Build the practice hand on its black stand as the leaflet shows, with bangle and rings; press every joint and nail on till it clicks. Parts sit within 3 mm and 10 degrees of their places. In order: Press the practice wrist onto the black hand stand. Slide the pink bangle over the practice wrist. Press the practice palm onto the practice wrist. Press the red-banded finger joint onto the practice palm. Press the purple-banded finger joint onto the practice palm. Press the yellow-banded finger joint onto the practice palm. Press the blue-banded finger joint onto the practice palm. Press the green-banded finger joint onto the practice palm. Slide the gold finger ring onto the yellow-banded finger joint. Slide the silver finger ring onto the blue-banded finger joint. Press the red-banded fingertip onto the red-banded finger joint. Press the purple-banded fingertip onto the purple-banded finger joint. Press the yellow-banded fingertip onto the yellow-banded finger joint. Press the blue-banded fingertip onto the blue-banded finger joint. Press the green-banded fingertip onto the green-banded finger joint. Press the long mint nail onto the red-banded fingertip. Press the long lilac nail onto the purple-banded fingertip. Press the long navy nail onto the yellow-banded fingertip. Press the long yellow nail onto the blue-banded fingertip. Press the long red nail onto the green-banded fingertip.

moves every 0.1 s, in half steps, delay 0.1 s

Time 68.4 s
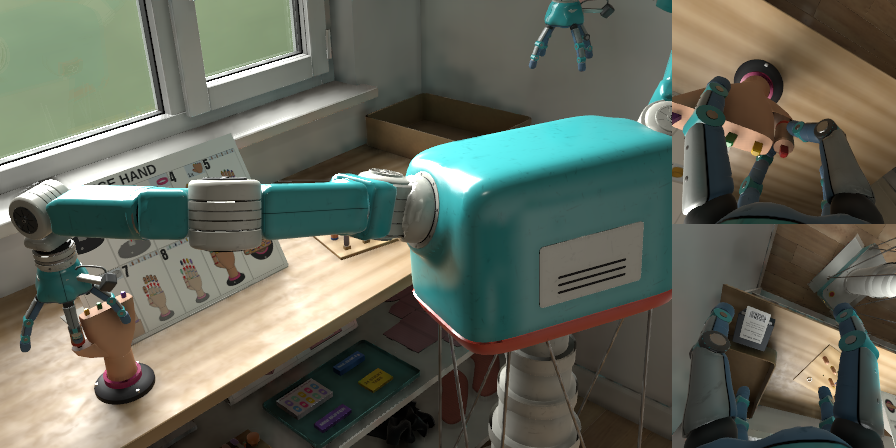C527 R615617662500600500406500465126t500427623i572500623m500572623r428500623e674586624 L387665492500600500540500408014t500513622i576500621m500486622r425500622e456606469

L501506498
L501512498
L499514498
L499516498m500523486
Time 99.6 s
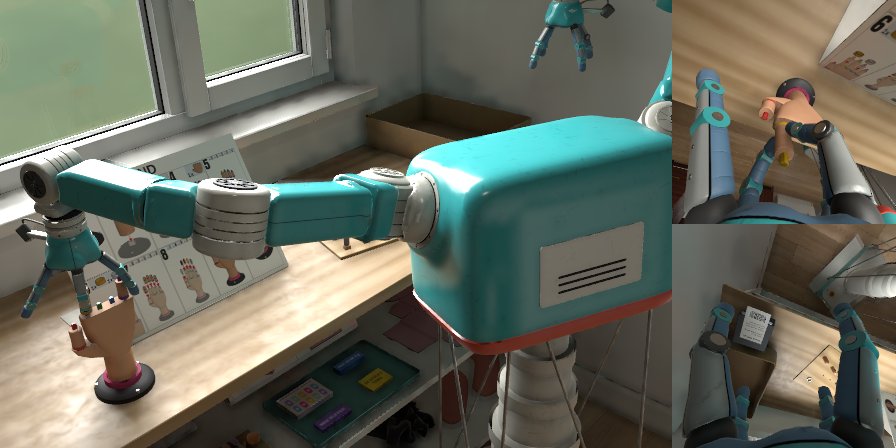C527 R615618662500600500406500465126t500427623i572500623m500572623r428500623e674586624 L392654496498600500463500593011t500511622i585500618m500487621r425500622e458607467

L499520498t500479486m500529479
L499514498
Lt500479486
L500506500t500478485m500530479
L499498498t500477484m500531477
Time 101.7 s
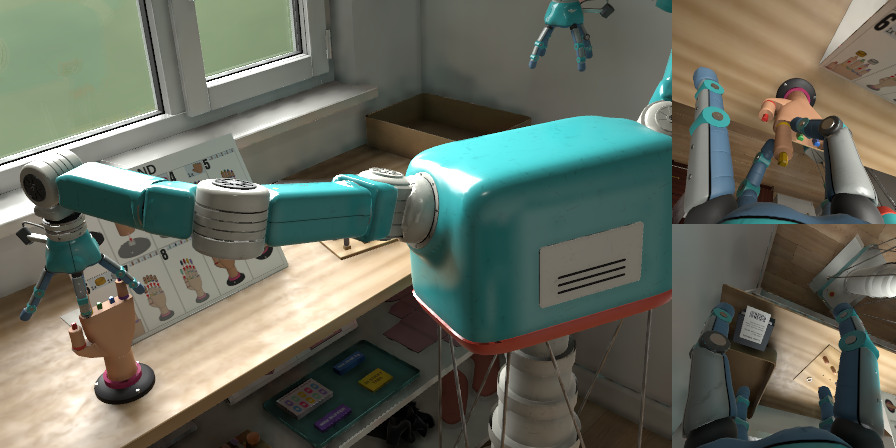C527 R615617662500600500406500465126t500427623i572500623m500572623r428500623e674586624 L391655496499600499463500593024t500519622i587500616m500481622r413500616e458607467

L501468498i510500492r493500494
L501458498
L502452499i507500494r496500496
L503446503
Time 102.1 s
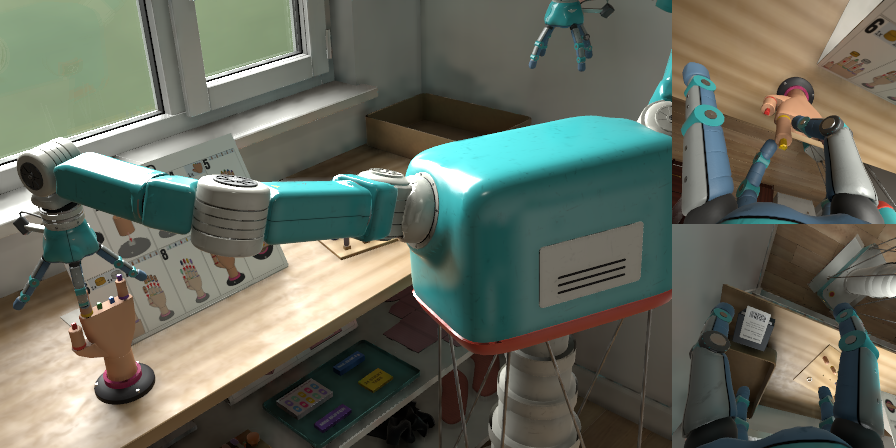C527 R615617662500600500406500465126t500427623i572500623m500572623r428500623e674586624 L392650496499600500463500593028t500521623i593500611m500480623r408500612e458605467

L510442512
L529448537500502500500e499496502
L548460565e502500499
L558480579500502500500e502498499
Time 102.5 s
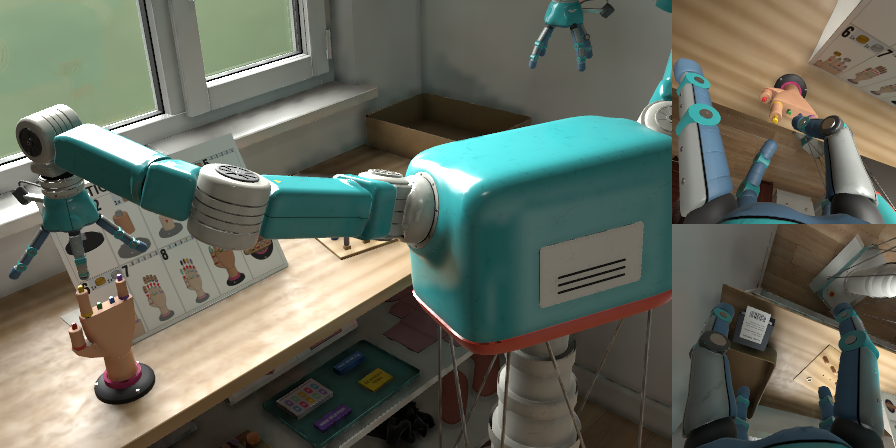C527 R615617662500600500406500465126t500427623i572500623m500572623r428500623e674586624 L395638500498600500464500593028t500521623i595500610m500480623r408500612e458603469

L564498584499504498500e500498500
L564508584e497500503
L564514584502504499500e490502509
L564516586502504499500
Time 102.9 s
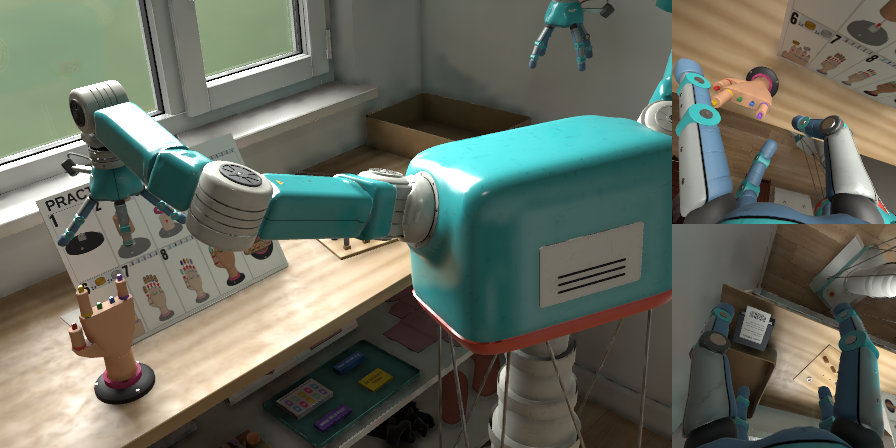C527 R615617662500600500406500465126t500427623i572500623m500572623r428500623e674586624 L408637518498600499466500594028t500521623i595500610m500480623r408500612e458603469

L562518584502504499500
L561518582499504498500
L564518584499504498500
L562518586502504499500
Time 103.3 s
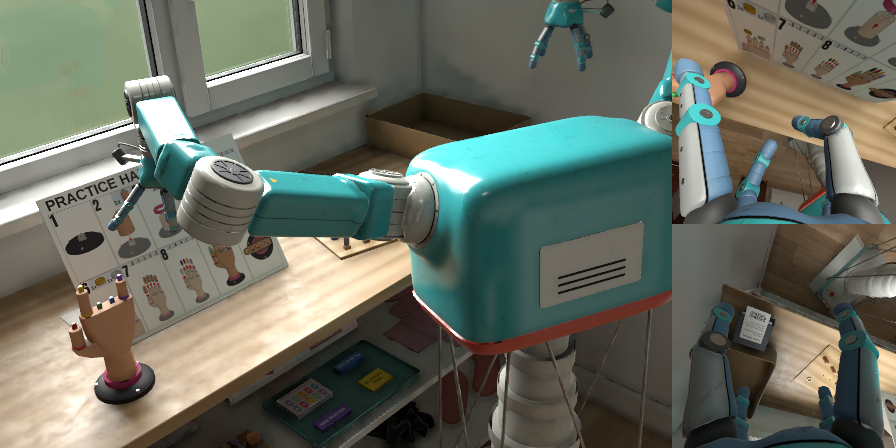C527 R615617662500600500406500465126t500427623i572500623m500572623r428500623e674586624 L422641537499600499469500595028t500521623i595500610m500480623r408500612e454603474

L564518584502504499500
L563516582500504500500
L561516582500504500500
L562518584501504498500
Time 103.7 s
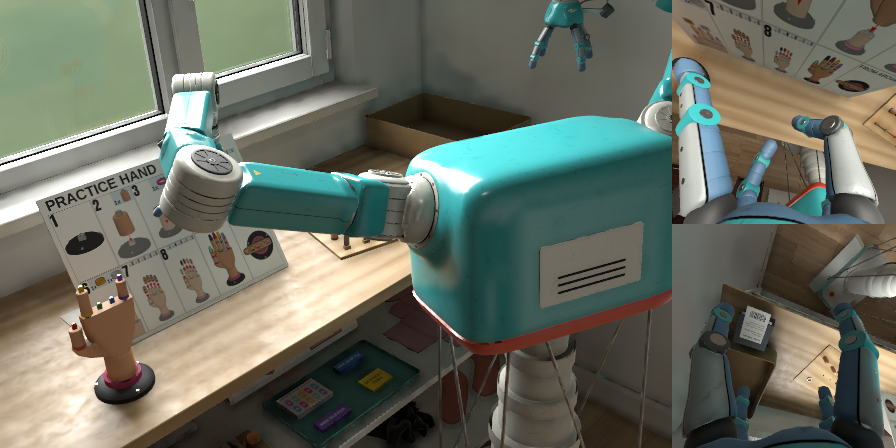C527 R615617662500600500406500465126t500427623i572500623m500572623r428500623e674586624 L436646556498600499472500596028t500521623i595500610m500480623r408500612e445603485

L564518584501504498500
L564516584500504500500
L561516582500504500500e471514602
L562518584500504500500e478514606
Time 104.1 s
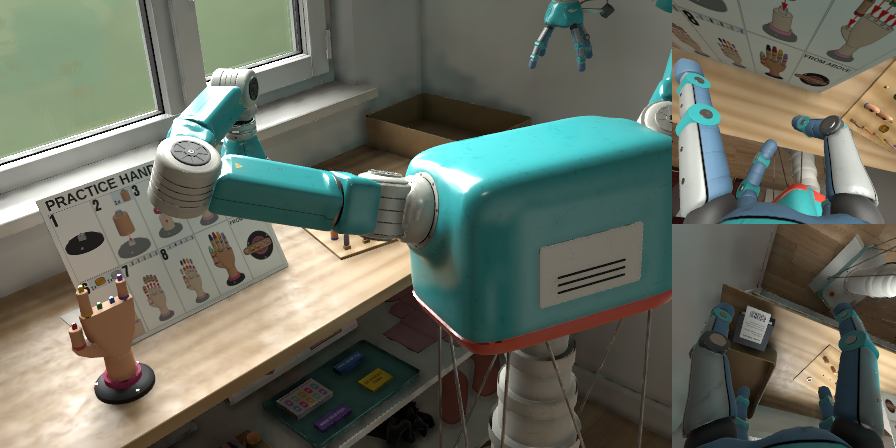C527 R615617662500600500406500465126t500427623i572500623m500572623r428500623e674586624 L450650574499600499475500597028t500521623i595500610m500480623r408500612e436607504

L564516584500504500500
L564518584500504500500
L564518584502504499500
L564518584502504499500
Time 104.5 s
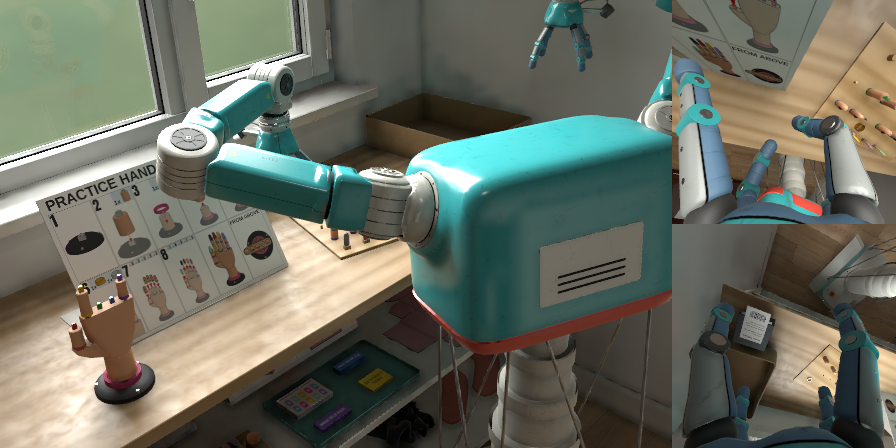C527 R615618662500600500406500465126t500427623i572500623m500572623r428500623e674586624 L463655593499600499478501598028t500521623i595500610m500480623r408500612e433610529

L563516582502504499500
L564516584500504500500
L562518584500504500500
L561520582502504499500e547510591
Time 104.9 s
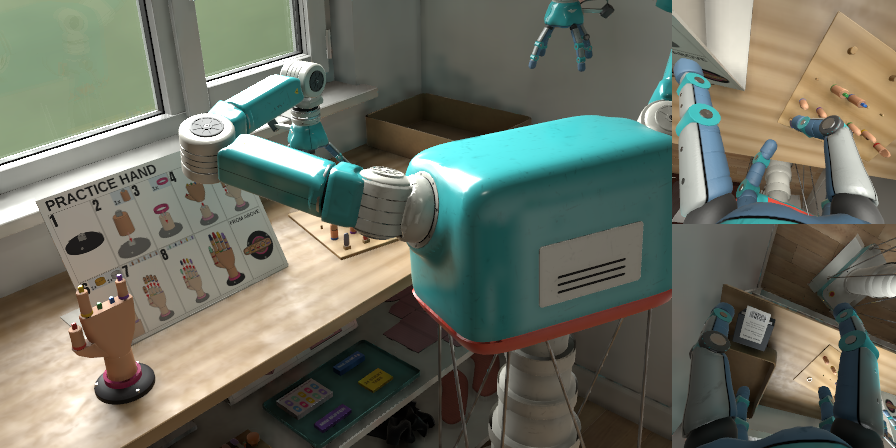C527 R615617662500600500406500465126t500427623i572500623m500572623r428500623e674586624 L477659612499600499481501598028t500521623i595500610m500480623r408500612e438615553

L562522580502504499500
L559528577
L554536572502502499500
L544542558502504499500
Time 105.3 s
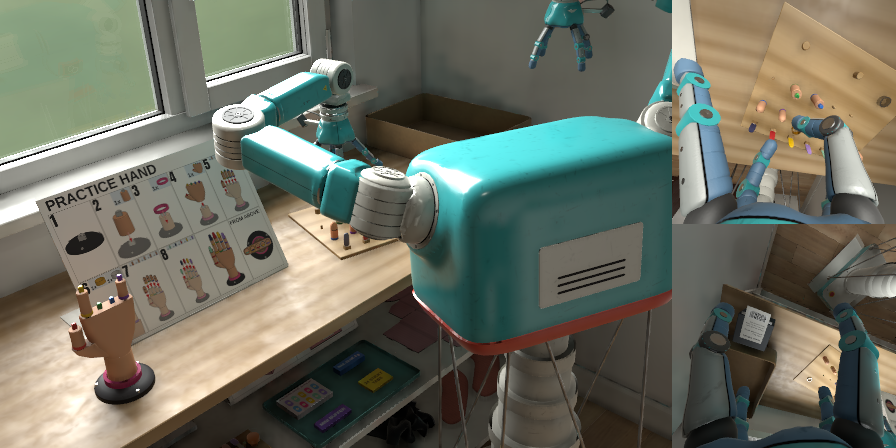C527 R615617662500600500406500465126t500427623i572500623m500572623r428500623e674586624 L491665630499600499483501599028t500521623i595500610m500480623r408500612e450618572

L535546542
L522544525
L510540512
L503530503
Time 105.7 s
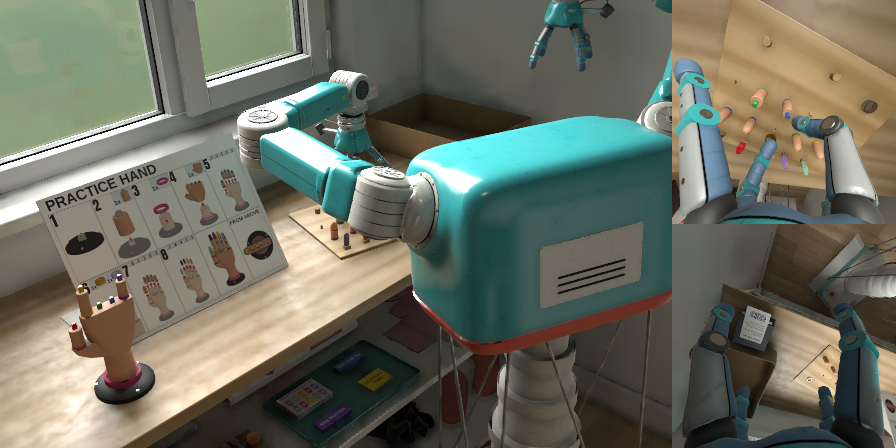C527 R615618662500600500406500465126t500427623i572500623m500572623r428500623e674586624 L499675640499600499485501599028t500521623i595500610m500480623r408500612e458623581

L500518500
L502508499
hold
hold
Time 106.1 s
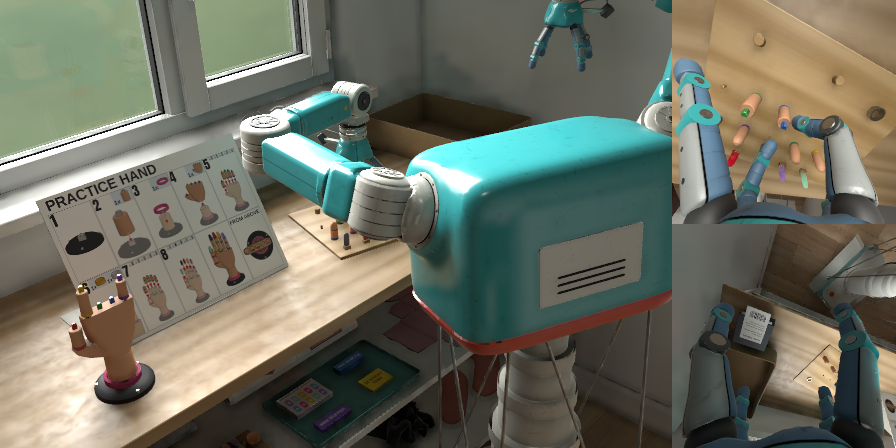C527 R615617662500600500406500465126t500427623i572500623m500572623r428500623e674586624 L499680641500600499485500599028t500521623i595500610m500480623r408500612e458626582

L499496498
hold
hold
L499510498
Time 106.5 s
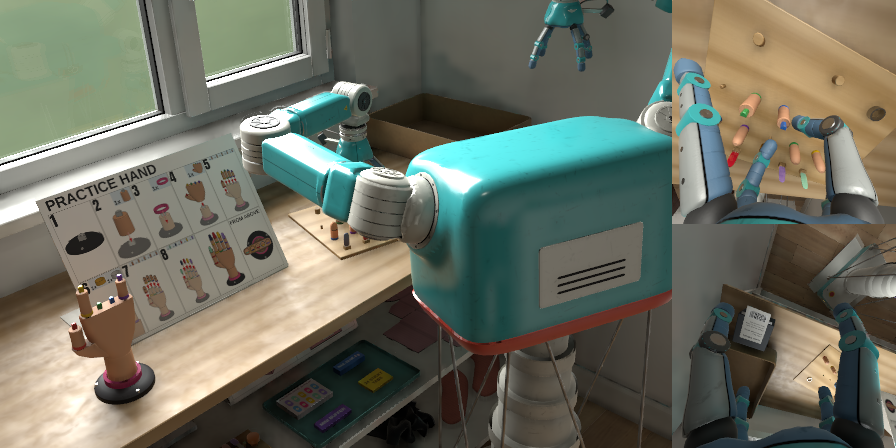C527 R615617662500600500406500465126t500427623i572500623m500572623r428500623e674586624 L499680641500600500485500599028t500521623i595500610m500480623r408500612e458626582

L499524498
L501534498
L502536499
L502534499
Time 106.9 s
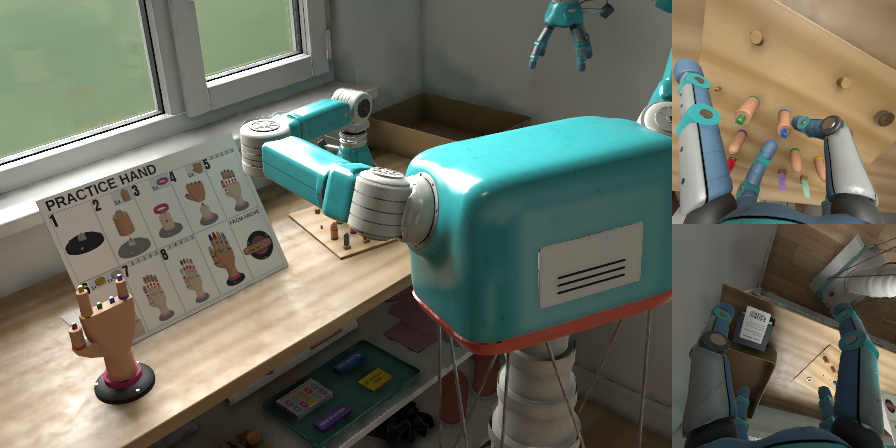C527 R615618662500600500406500465126t500427623i572500623m500572623r428500623e674586624 L499685641500600500485500599028t500521623i595500610m500480623r408500612e458629582

L500526500
L499516498
L499508498
L499502498
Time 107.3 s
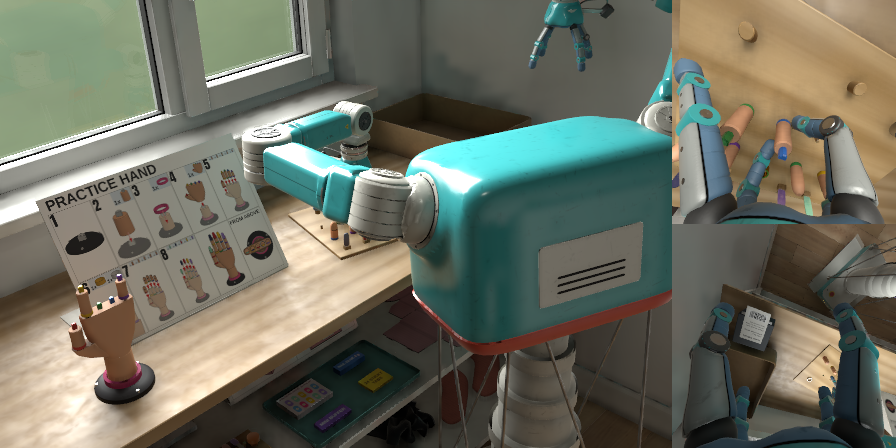C527 R615618662500600500406500465126t500427623i572500623m500572623r428500623e674586624 L499692641500600499485501599028t500521623i595500610m500480623r408500612e458632582

hold
hold
hold
Lt500495500m500505500
hold
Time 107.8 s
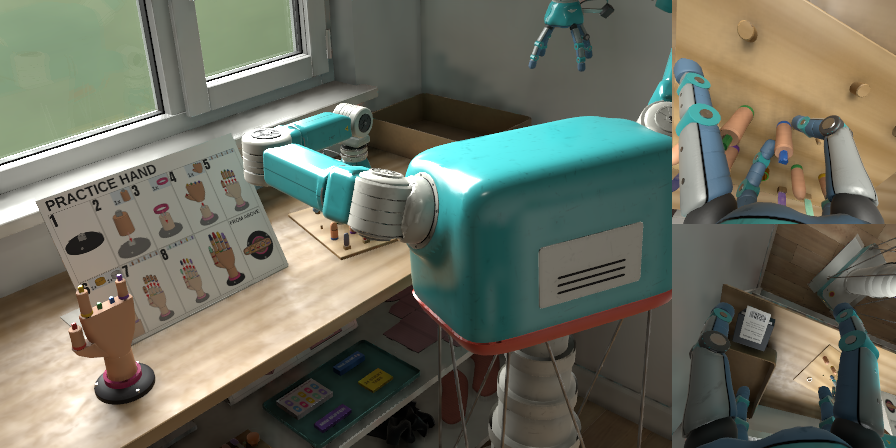C527 R615617662500600500406500465126t500427623i572500623m500572623r428500623e674586624 L499693641500600500485500599028t500521623i595500610m500480623r408500612e458632582

Lt500495500m500505500
Lt500497500
Lt500491496i500500499m500513494r497500497
Lt500498500i501500499m500503500r496500496
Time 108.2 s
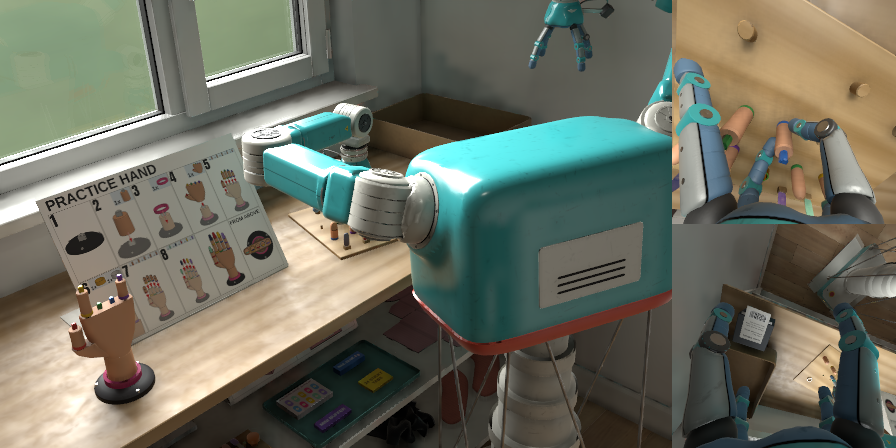C527 R615618662500600500406500465126t500427623i572500623m500572623r428500623e674586624 L499693641500600500485500599018t500515623i595500610m500484623r408500612e458632582

Lt500492496m500512494r497500497
Lt500485491i499500501m500521487r499500500
L502490499t500482488i496500503m500526482r502500502
L502478499t500484490i494500505m500523485r504500503
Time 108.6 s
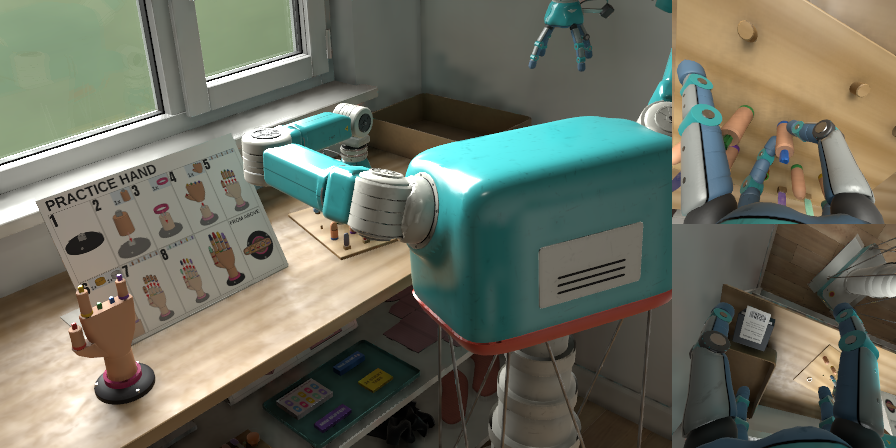C527 R615618662500600500406500465126t500427623i572500623m500572623r428500623e674586624 L499693641500600500485500599012t500513622i593500611m500487622r408500612e458632582

L501468498i494500504r505500504
L499468498t500484491i494500504m500524484r505500504
L499478498t500483490m500525483r505500503
L501488498i494500503r503500502
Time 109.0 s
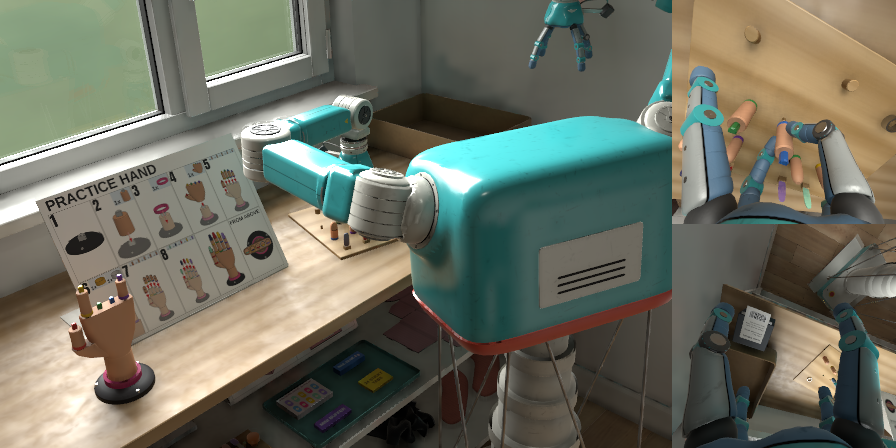C527 R615617662500600500406500465126t500427623i572500623m500572623r428500623e674586624 L499687641500600500485500599011t500512622i586500616m500488622r412500616e458630582

hold
Lt500484490i495500503m500524484r503500502
Lt500485491i494500503m500523485
L499490498
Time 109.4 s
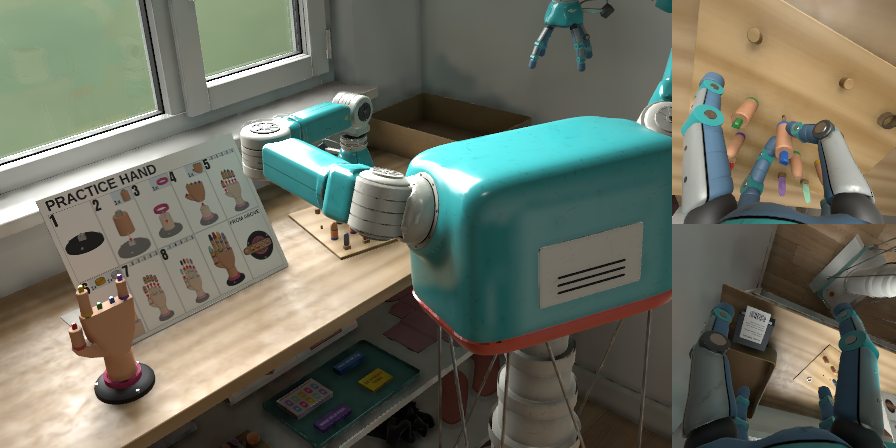C527 R615618662500600500406500465126t500427623i572500623m500572623r428500623e674586624 L499686641500600500485500599011t500512622i580500620m500487622r416500618e458629582

L498476494
L491456482500498500500
L478440460
L468438438500496500500
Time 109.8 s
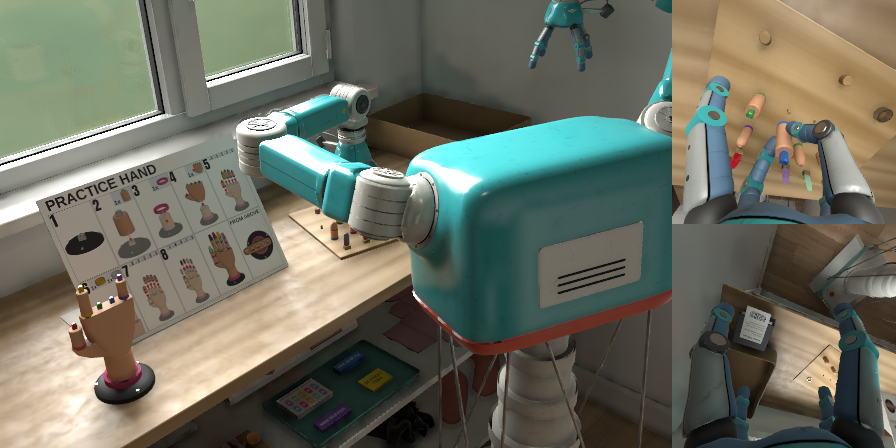C527 R615618662500600500406500465126t500427623i572500623m500572623r428500623e674586624 L497680638500600500484500599011t500512622i576500622m500487622r418500619e456627580

L460446424500496500500
L453454416498496501500m500522486r499500499
L449464410498496501500
L451468408500494500500
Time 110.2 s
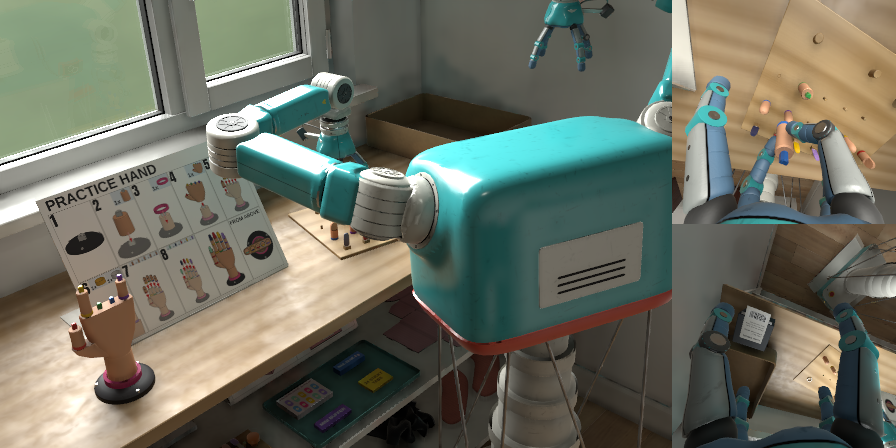C527 R615618662500600500406500465126t500427623i572500623m500572623r428500623e674586624 L488669622499600500481500598011t500512622i576500622m500487622r418500619e445620567

L450472406498494501500t500486492r502500501
L448474407498496501500
L449474409500496500500e471474392
L449474409500494500500r503500501e480472387
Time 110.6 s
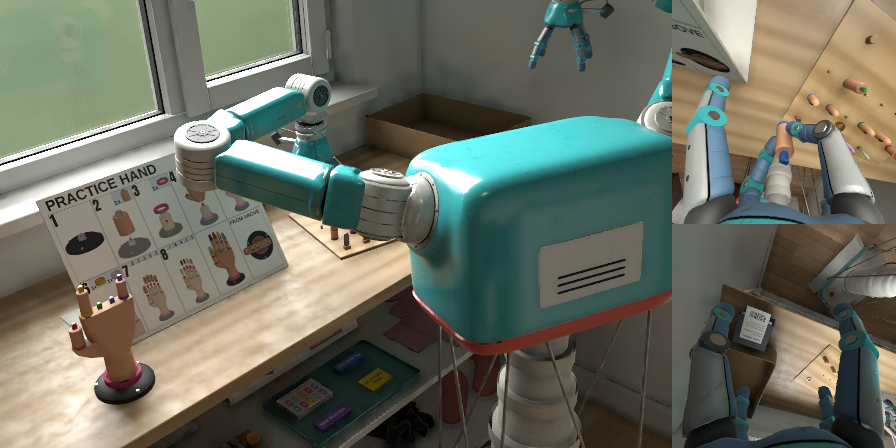C527 R615618662500600500406500465126t500427623i572500623m500572623r428500623e674586625 L476663601499600500478500597011t500512622i576500622m500488622r419500620e435616546

L447474409498494501500e490474386
L445474410498496499500r502500501
L444474412499496498500r503500501
L444474412500494500500
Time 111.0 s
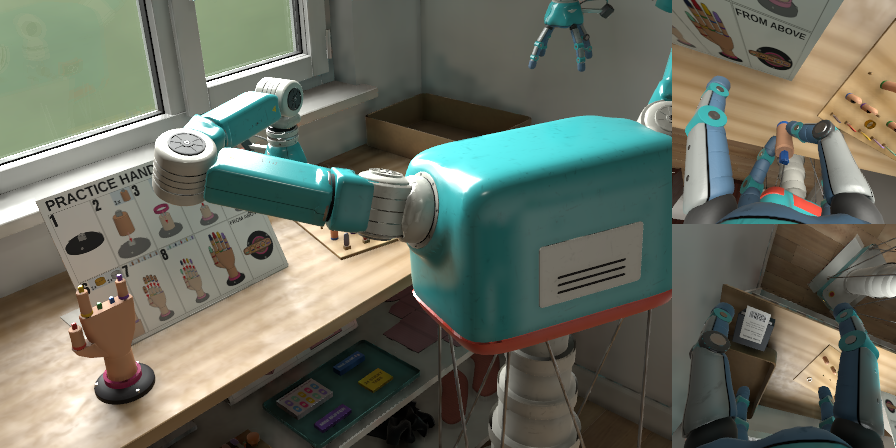C527 R615618662500600500406500465126t500427623i572500623m500572623r428500623e674586624 L464658582500600499474501596011t500512622i576500622m500488622r422500621e433610520

L442472413498494501500m500521487
L440474413498494501500
L438474416500494500500
L436474416500494500500
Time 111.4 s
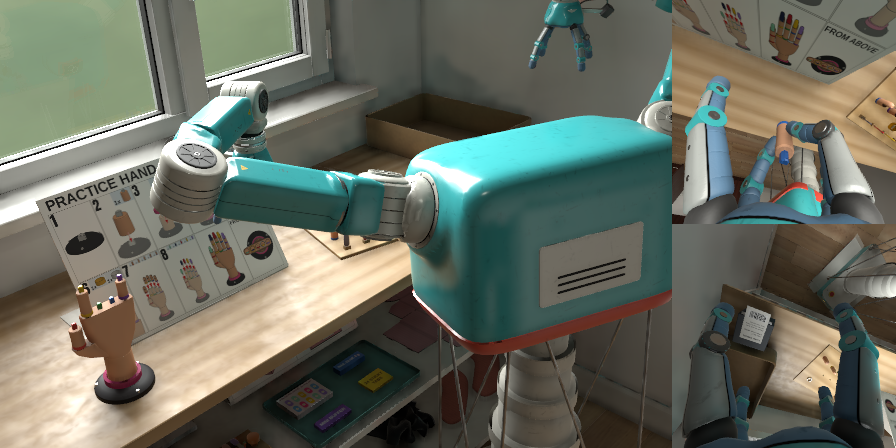C527 R615617662500600500406500465126t500427623i572500623m500572623r428500623e674586624 L451653563500600499469501595011t500512622i576500622m500487622r425500622e440604494

L435474417e549496424
L433474417498496501500
L433474419498494501500
L431474420501494502500
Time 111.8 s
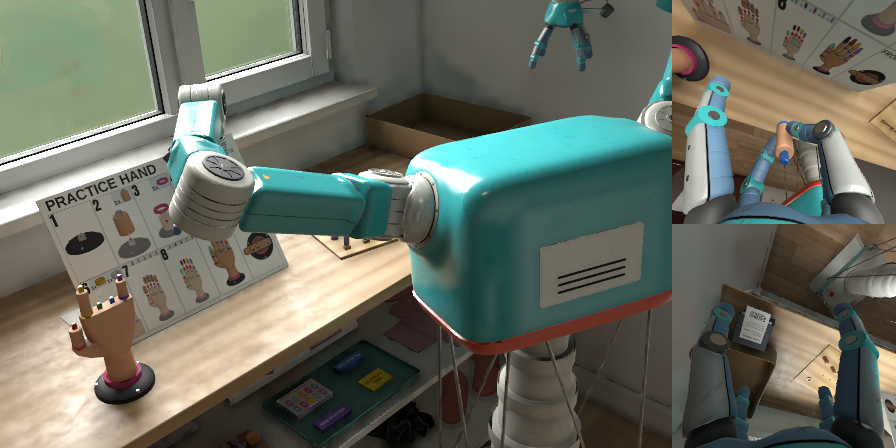C527 R615617662500600500406500465126t500427623i572500623m500572623r428500623e674586624 L436648545500600499466501594011t500512622i576500622m500487622r425500622e451603476

L432474422501494502500
L429474420e524504474
L430474422498496501500e516506483
L430476422498494501500e511502488
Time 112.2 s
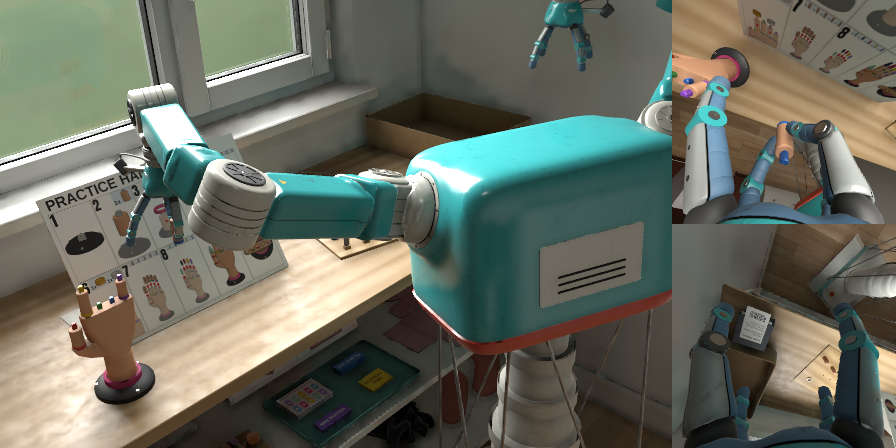C527 R615617662500600500406500465126t500427623i572500623m500572623r428500623e674586624 L421642527500600499462501593011t500512622i576500622m500487622r425500622e459602468

L430478422e507500494
L430484424501496502500e501502498
L435494427500496500500
L447508440
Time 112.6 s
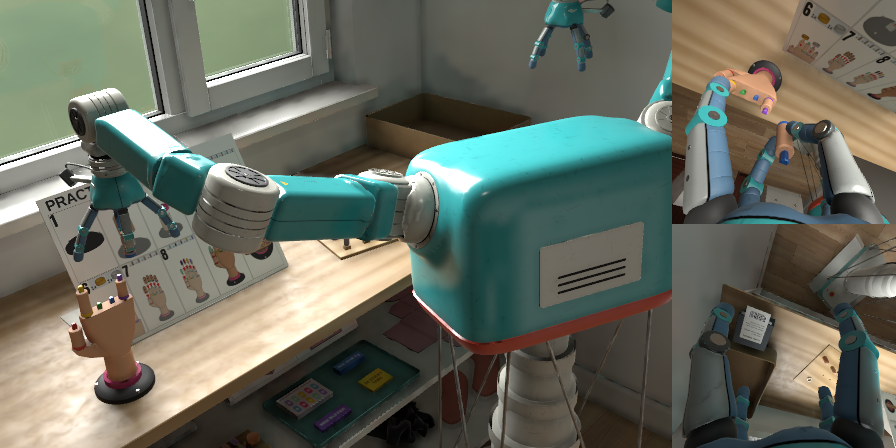C527 R615617662500600500406500465126t500427623i572500623m500572623r428500623e674586624 L405638511500600499459501591011t500512622i576500622m500487622r425500622e460603467

L466528462499498502500
L482538480499498502500
L493540491
L499534498
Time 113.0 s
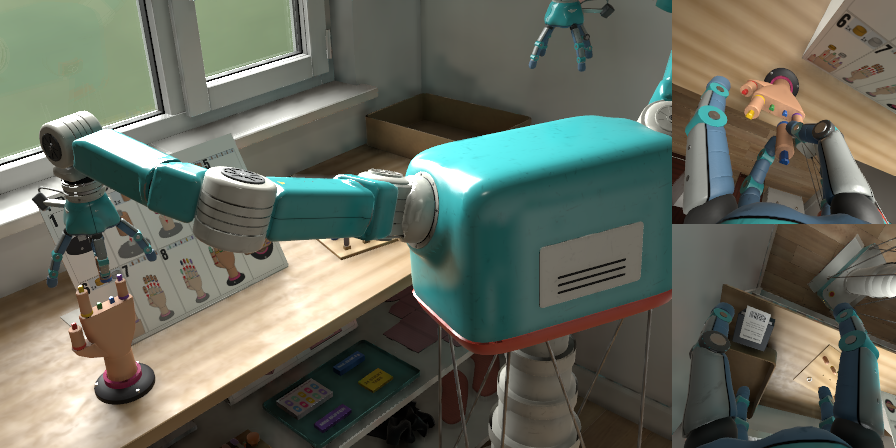C527 R615617662500600500406500465126t500427623i572500623m500572623r428500623e674586624 L399645503500600499458501591011t500512622i576500622m500487622r425500622e460603467

L500524500
L500512500
hold
hold
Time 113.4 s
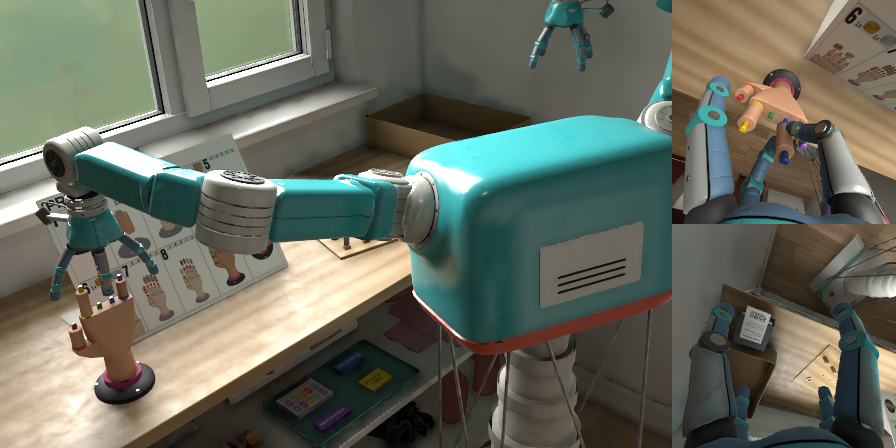C527 R615617662500600500406500465126t500427623i572500623m500572623r428500623e674586624 L399650503500600498458501591011t500512622i576500622m500487622r425500622e460604466

L502498499
hold
L502500499
L502504501502500501500
L502506501
L502504499
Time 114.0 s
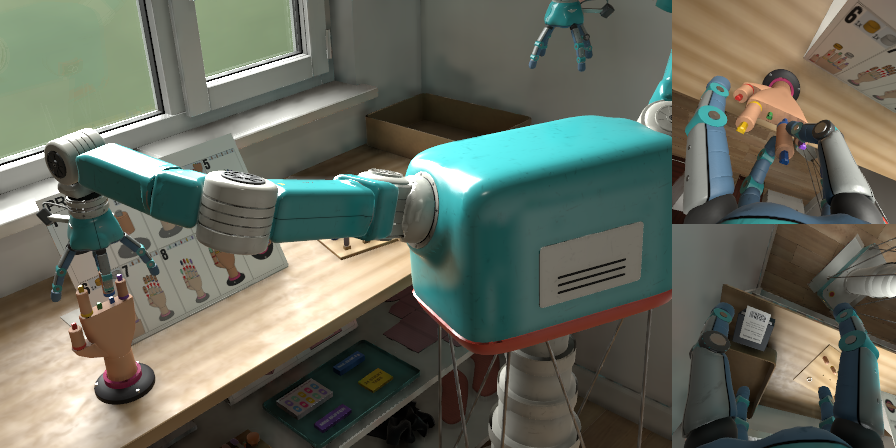C527 R615617662500600500406500465126t500427623i572500623m500572623r428500623e674586624 L399651503499600499458500591011t500512622i576500622m500487622r425500622e461604466

L502504499
L500506500
L499506498
L499506498
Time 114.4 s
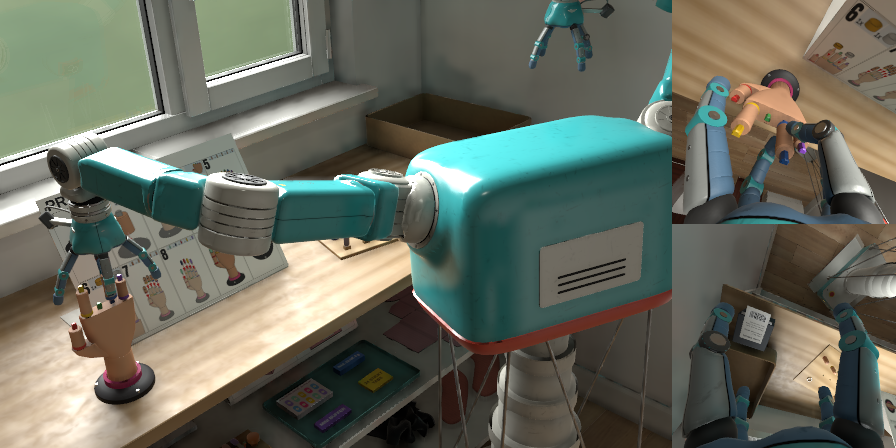C527 R615617662500600500406500465126t500427623i572500623m500572623r428500623e674586624 L399652503499600500458500591011t500512622i576500622m500487622r425500622e461604465

hold
L502504499
Le501510496
hold
